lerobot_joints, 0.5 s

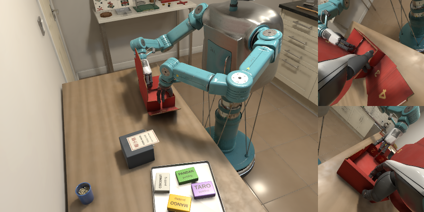R joints 48 32 -32 98 75 -85 -39, 492 -145 41, 0 3 -100, 19 98 3, 36, tips 15 23 124, 21 74 125, 4 74 125. L joints 85 31 -79 93 83 -74 -44, 519 100 64, 26 28 -92, 14 94 32, 0, tips 64 -96 80, 23 -81 105, 5 -84 111. Torso joints 283. Base. Camera 897 910 769, -31 -72 -62, -90 44 -6
{"right_j1.pos": 48.2, "right_j2.pos": 32.0, "right_j3.pos": -31.9, "right_j4.pos": 98.0, "right_j5.pos": 74.7, "right_j6.pos": -85.3, "right_j7.pos": -39.4, "right_grip.pos": 38, "right_thumb_x.pos": 15.1, "right_thumb_y.pos": 22.5, "right_thumb_z.pos": 123.8, "right_index_x.pos": 21.1, "right_index_y.pos": 73.5, "right_index_z.pos": 125.2, "right_middle_x.pos": 4.2, "right_middle_y.pos": 73.8, "right_middle_z.pos": 124.7, "left_j1.pos": 85.4, "left_j2.pos": 30.6, "left_j3.pos": -79.3, "left_j4.pos": 93.1, "left_j5.pos": 82.5, "left_j6.pos": -73.6, "left_j7.pos": -43.5, "left_grip.pos": 0, "left_thumb_x.pos": 64.2, "left_thumb_y.pos": -95.5, "left_thumb_z.pos": 79.9, "left_index_x.pos": 23.2, "left_index_y.pos": -80.5, "left_index_z.pos": 105.1, "left_middle_x.pos": 4.8, "left_middle_y.pos": -83.6, "left_middle_z.pos": 111.1, "t1.pos": 282.7, "forward.pos": 0.0, "left.pos": 0.0, "turn_left.pos": 0.0}

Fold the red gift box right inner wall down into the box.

{"right_j1.pos": 47.4, "right_j2.pos": 32.3, "right_j3.pos": -32.8, "right_j4.pos": 96.5, "right_j5.pos": 73.7, "right_j6.pos": -85.0, "right_j7.pos": -40.9, "right_grip.pos": 22, "right_thumb_x.pos": 15.2, "right_thumb_y.pos": 31.2, "right_thumb_z.pos": 122.8, "right_index_x.pos": 21.1, "right_index_y.pos": 65.9, "right_index_z.pos": 124.1, "right_middle_x.pos": 4.2, "right_middle_y.pos": 67.4, "right_middle_z.pos": 124.7, "left_j1.pos": 85.3, "left_j2.pos": 29.9, "left_j3.pos": -80.2, "left_j4.pos": 92.2, "left_j5.pos": 81.6, "left_j6.pos": -74.1, "left_j7.pos": -43.1, "left_grip.pos": 0, "left_thumb_x.pos": 64.3, "left_thumb_y.pos": -95.4, "left_thumb_z.pos": 80.0, "left_index_x.pos": 23.2, "left_index_y.pos": -80.6, "left_index_z.pos": 106.1, "left_middle_x.pos": 4.0, "left_middle_y.pos": -86.5, "left_middle_z.pos": 112.2, "t1.pos": 282.2, "forward.pos": 0.0, "left.pos": 0.0, "turn_left.pos": 0.0}
